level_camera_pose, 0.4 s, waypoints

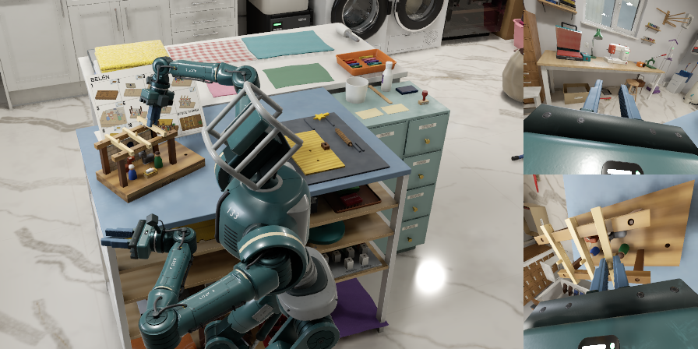R -383 1033 1885, -24 94 -24, 68 34 65, 11. L -408 1039 1264, -100 0 8, 8 1 100, 30. Base. Camera 1225, 0 55 83, 100 0 0
R404758721476594476568534565011 L398760566400500508508501600030 B500500500

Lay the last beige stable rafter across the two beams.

R405759721476594476568534565000
